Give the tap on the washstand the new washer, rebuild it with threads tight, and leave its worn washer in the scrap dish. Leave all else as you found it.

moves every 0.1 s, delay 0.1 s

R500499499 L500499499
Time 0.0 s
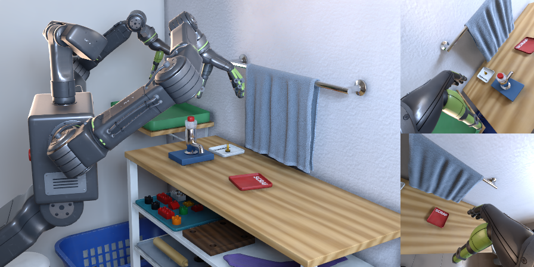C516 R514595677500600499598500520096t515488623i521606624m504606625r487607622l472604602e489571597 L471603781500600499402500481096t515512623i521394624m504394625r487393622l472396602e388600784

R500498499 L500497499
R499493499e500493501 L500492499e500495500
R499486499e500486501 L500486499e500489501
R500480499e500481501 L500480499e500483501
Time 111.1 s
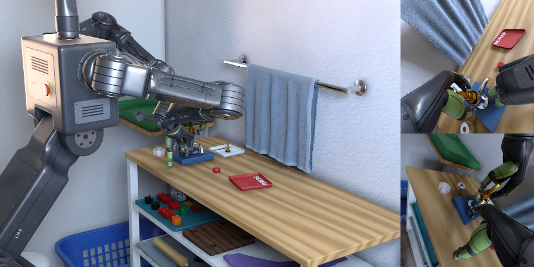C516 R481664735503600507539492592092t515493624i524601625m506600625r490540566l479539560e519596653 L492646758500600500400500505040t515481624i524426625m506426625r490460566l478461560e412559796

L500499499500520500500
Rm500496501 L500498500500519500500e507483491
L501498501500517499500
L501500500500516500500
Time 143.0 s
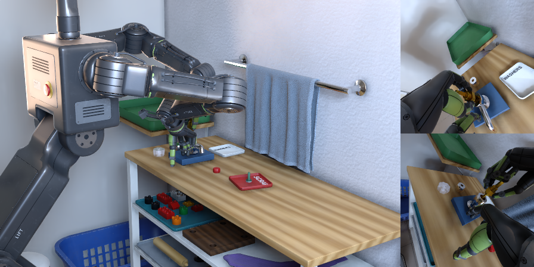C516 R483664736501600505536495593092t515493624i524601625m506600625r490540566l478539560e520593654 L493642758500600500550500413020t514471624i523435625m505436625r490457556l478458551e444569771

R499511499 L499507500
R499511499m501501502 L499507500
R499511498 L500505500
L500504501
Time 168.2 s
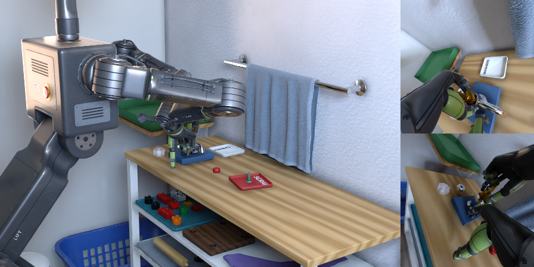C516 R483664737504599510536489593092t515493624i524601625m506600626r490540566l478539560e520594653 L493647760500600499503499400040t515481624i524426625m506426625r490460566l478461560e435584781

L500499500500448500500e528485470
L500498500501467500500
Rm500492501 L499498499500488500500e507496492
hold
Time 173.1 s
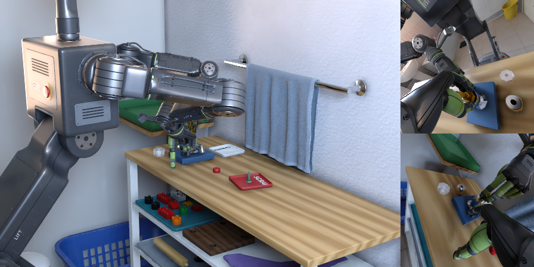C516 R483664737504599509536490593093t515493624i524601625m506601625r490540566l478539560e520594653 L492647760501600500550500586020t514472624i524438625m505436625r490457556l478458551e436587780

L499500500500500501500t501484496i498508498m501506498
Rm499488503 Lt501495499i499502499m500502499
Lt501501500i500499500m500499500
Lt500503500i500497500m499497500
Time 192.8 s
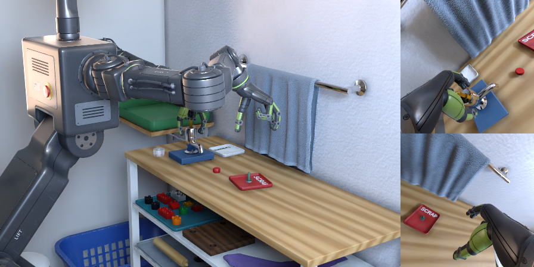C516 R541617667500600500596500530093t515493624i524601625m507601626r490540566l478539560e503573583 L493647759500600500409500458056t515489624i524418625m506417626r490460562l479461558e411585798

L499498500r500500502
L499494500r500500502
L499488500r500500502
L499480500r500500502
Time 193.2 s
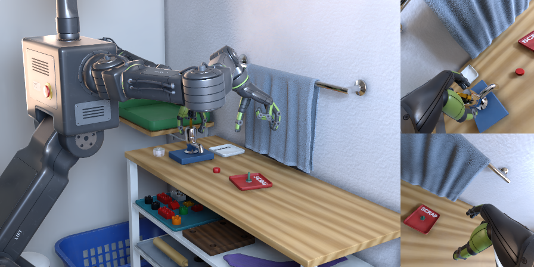C516 R541617667500600500596500530093t515493624i524601625m507601626r490540566l478539560e503573583 L493644759500600500409500458056t515489624i524418625m506417626r490460565l479461559e411583798

L498472500
L496465501e497479503
L491461503
L479473507
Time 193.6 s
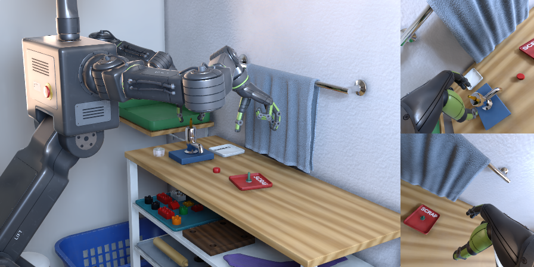C516 R541617667500600500596500530093t515493624i524601625m507601626r490540566l478539560e503574583 L491630760500600500409500458056t515488624i524418625m506417626r490460566l479461559e409576799

L462498514
L451518517
L448524517
L456529514e455513506
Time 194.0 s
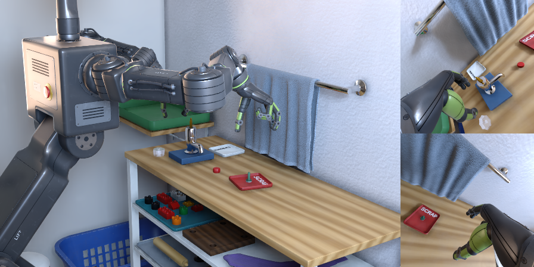C516 R541617667500600500596500530093t515493624i524601625m507601626r490540566l478539560e503574583 L473634766500600500409500458056t515488624i524418625m506417626r490460566l479461559e390579804

L469536510e469514502
L483539505e484517500
L492537502e495517499
L498530500
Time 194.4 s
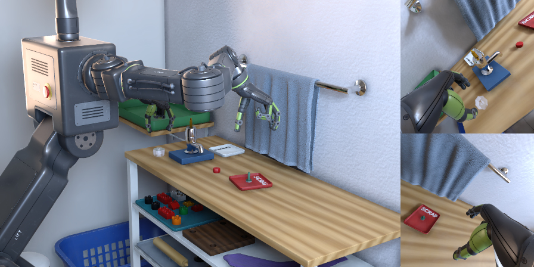C516 R541617667500600500596500529093t515493624i524601625m507601626r490540566l478539560e503573583 L464651769500600500409500458056t515488624i524418625m506417626r490460566l479461559e381585804

L499522500
L499514500
hold
hold
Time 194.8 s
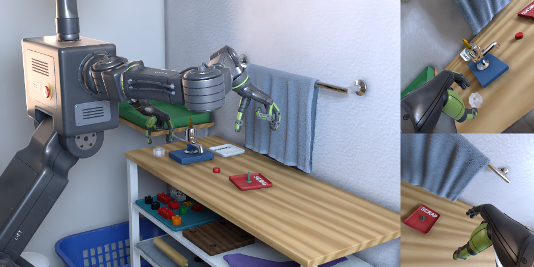C516 R541617667500600500596500530093t515493624i524601625m507601626r490540566l478539560e503573583 L464658769500600500409500458056t515488624i524418625m506417626r490460566l479461559e382589804

L499499500
hold
L499500500
L498502500500501500500
L497505500500502500500
L497508500
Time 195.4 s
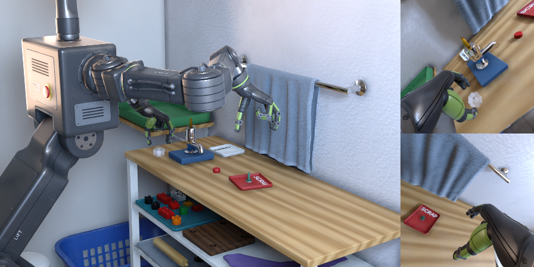C516 R541617667500600500596500530093t515493624i524601625m507601626r490540566l478539560e503573583 L464659769500600500409500460056t515488624i524418625m506417626r490460566l479461559e381589804

L498510500500501500500
L499512499
L499513499
L499511500
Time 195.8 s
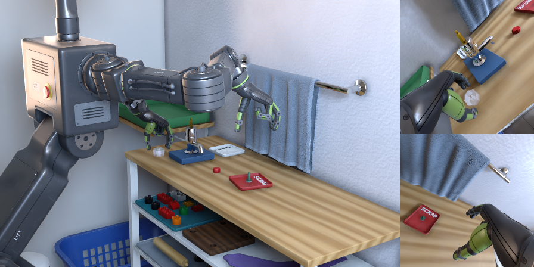C516 R541617667500600500596500530093t515493624i524601625m507601626r490540566l478539560e503573583 L463664769500600500408500460056t515488624i524418625m506417626r490460566l479461559e382592803

L499509500
L499506500
L499504500
hold
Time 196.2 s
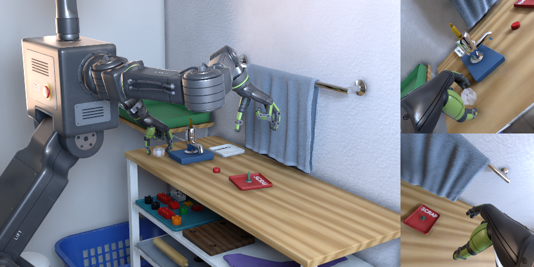C516 R541617667500600500596500530093t515493624i524601625m507601626r490540566l478539560e503573583 L463668769500600500408500460056t515488624i524418625m506417626r490460566l479461559e382594803

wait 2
Lt500495500i500505500m500506500
hold
Lt500495500i500505500m500506500
Lt500496500i500505500m500506500
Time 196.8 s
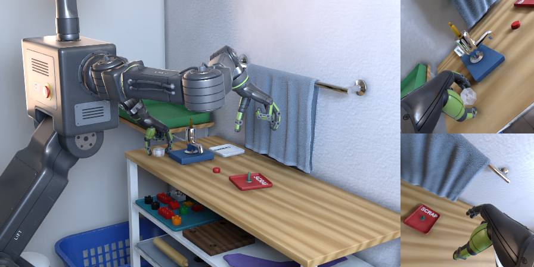C516 R541617667500600500596500530093t515493624i524601625m507601626r490540566l478539560e503573583 L463668769500600500408500460047t515485624i524422625m506423626r490460566l479461559e382594803

Lt500496500i500505500m500506500
Lt500496500i500505500m500506500
Lt500496500i500505500m500506500
Lt500501500i500505500m500501499
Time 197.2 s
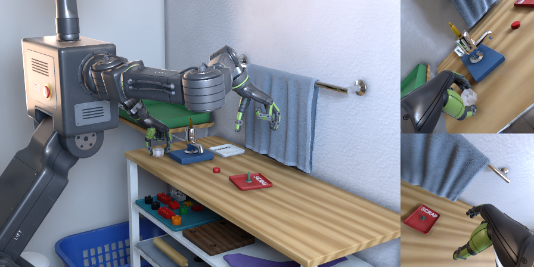C516 R541617667500600500596500530093t515493624i524601625m507601626r490540566l478539560e503573583 L463668769500600500408500460038t515481625i524428626m506428626r490460566l479461559e382594803

Li500506500
Lt500494499i499502499m500504498
Lt501486498i499503499m500507499r500500498l500499498
Li499502499r500500497l501500497
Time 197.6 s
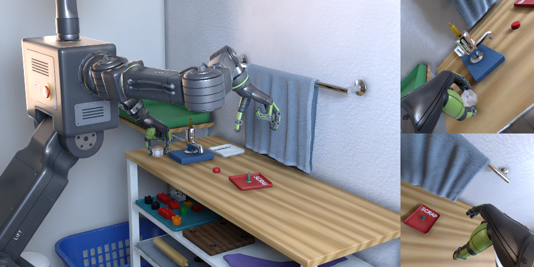C516 R541617667500600500596500530093t515493624i524601625m507601626r490540566l478539560e503573583 L463668769500600500408500460037t515482624i524431625m506430625r490460566l479461559e382594803

L499497499t501487498i500504499m500507498l501500497
L499493500t500486498i499505499r500500497l501500497
L500486500r500500497e501490502
L500479500m499508498l500500498
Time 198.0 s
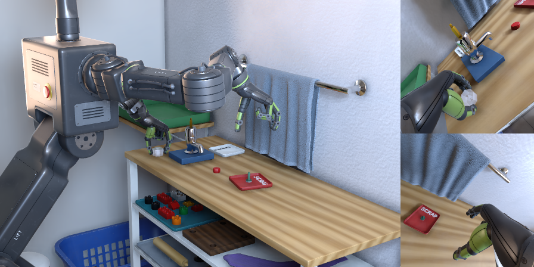C516 R541617667500600500596500530093t515493624i524601625m507601626r490540566l478539560e503573583 L463666769500600500408500460035t515481625i524431625m507430626r491460562l480461556e382592803

L499471500t501486497m499508497r499500497l500500498
L499464500500501500500t501485497i500506498l500500498
L499457500500504500500m500509497r500499497l500499498
L500450500500507500500r500499498
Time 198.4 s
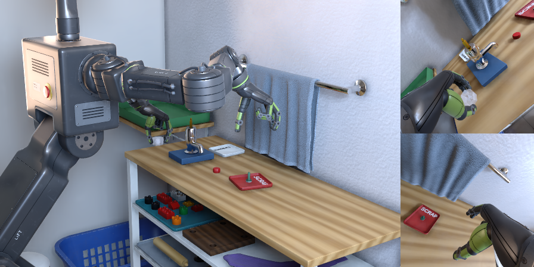C516 R541617667500600500596500530093t515493624i524601625m507601626r490540566l478539560e503573583 L463653769500600500408500462035t516481624i524431625m506430625r490460559l479461553e379585804

L502447500499510500500i499506499l500499499e490470502
L505447498499512500500t500484497r500499499l500499499
L516455494500514500500t500482496i499507499m500510497
L532471489500517500500r500499499l500499499
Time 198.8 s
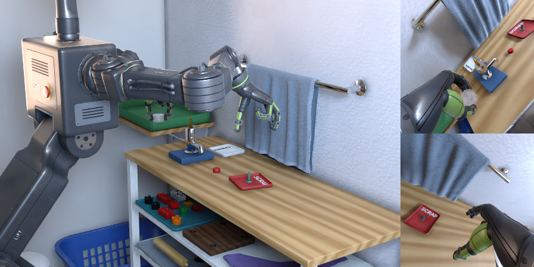C516 R541617667500600500596500530093t515493624i524601625m507601626r490540566l478539560e503573583 L465631768500600500403500477035t516480625i524431625m506430625r490459557l479459552e378574804

L543486485500518500500r499499499
L545495485500518500500
L540499486500516500500
L532500488500513499500e531497493
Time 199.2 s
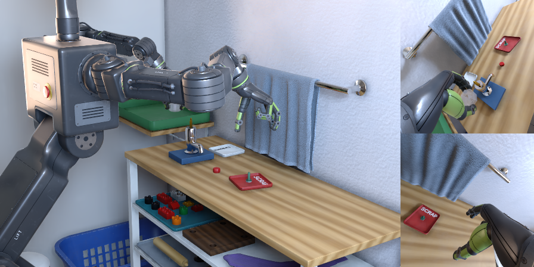C516 R541617667500600500596500529093t515493624i524601625m507601626r490540566l478539560e503573583 L483625762499600500400499504035t515480624i524431625m507430625r490458556l478458551e395572803

L523503491500511499500e523499494
L512507496500510499500e512505497
L505508499500507499500
L500505500500503500500
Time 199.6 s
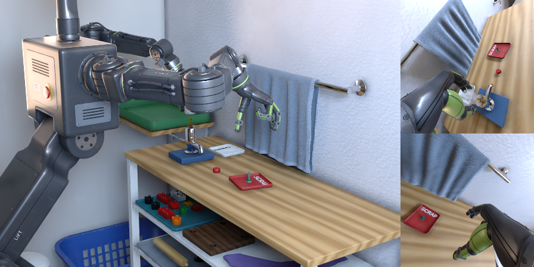C516 R541617667500600500596500530093t515493624i524601625m507601626r490540566l478539560e503574583 L492627759500600500402500520035t515480624i524431625m507430625r490458556l478458551e402573801

L499501500500501500500
hold
hold
hold
hold
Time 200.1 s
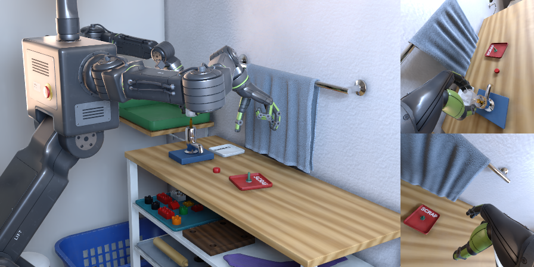C516 R541617667500600500596500530093t515493624i524601625m507601626r490540566l478539560e503574583 L493628759500600500402500522035t515480624i524431625m507430625r490458556l478458551e402573801

hold
L498502500
L498505499500501500500
L498509499
L499510500
L499511500
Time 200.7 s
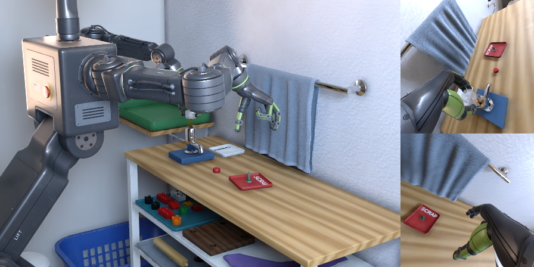C516 R541617667500600500596500529093t515493624i524601625m507601626r490540566l478539560e503574583 L493631759500600500403500522035t515480624i524431625m507430625r490458556l478458551e403575801

L499511500
L498511500
L498510499
L498508500
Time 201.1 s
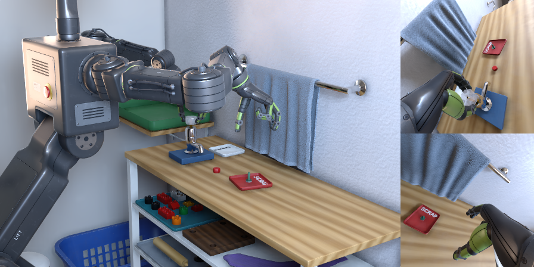C516 R541617667500600500596500530093t515493624i524601625m507601626r490540566l478539560e503574583 L493636759500600500403500522035t515480624i524431625m507430625r490458556l478458551e403578801

L499506500t502482496m499511496r500499500
hold
hold
L499502500500501500500
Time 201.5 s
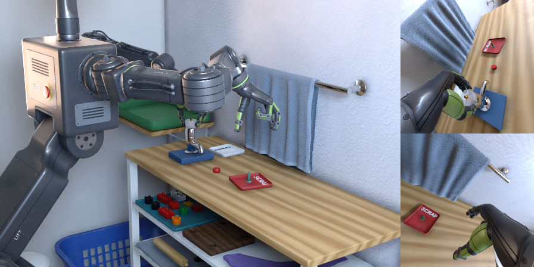C516 R541617667500600500596500530093t515493624i524601625m507601626r490540566l478539560e503574583 L493638759500600500403500522035t515481624i524432625m506430625r490457556l478458551e403578801

hold
L498501500
Lt501486498i499505499m500508498
Lt500495499i500502499m500503499
Lt500501500i500499500m500499500
Lt500503500i500497500m500497500
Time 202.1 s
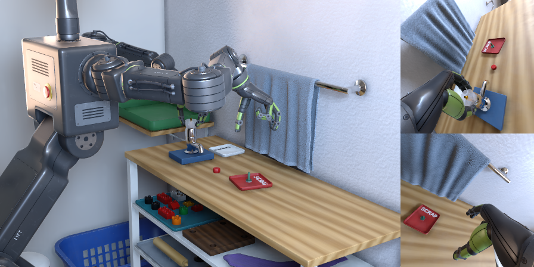C516 R541617667500600500596500530093t515493624i524601625m507601626r490540566l478539560e503574583 L493638759500600500403500523037t515482624i524431625m506430625r490457556l478458551e403579801

Lt500505500i500495500m500495500
Lt500508500i500489500m500490500r500501502l500501504
Lt500503500i500491500m500492500r500502506l500501503
L499498500r500501504l501502506
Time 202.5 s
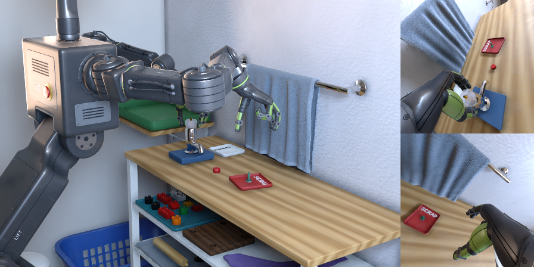C516 R541617667500600500596500530093t515493624i524601625m507601626r490540566l478539560e503574583 L493639759500600500403500523053t515489624i524421625m506421625r490458559l478459553e403579801

Ll500501503
Lt500499500r500500502l500500503
L499497500l500500502
L499492500r500500502
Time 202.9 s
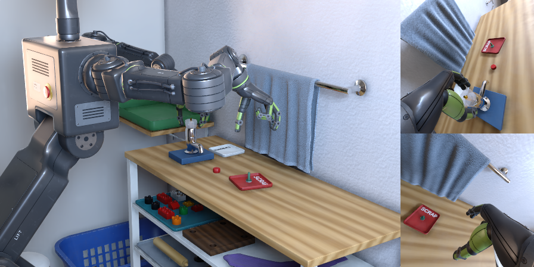C516 R541617667500600500596500530093t515493624i524601625m507601626r490540566l478539560e503574583 L493638758500600500403500523053t515487624i524420625m506419625r490459562l478460557e403579801

L499486500r500500502l501500501
L499479500r500500502l501500501
L500474498500499500500r500500502
L506479488500494500500e511485496
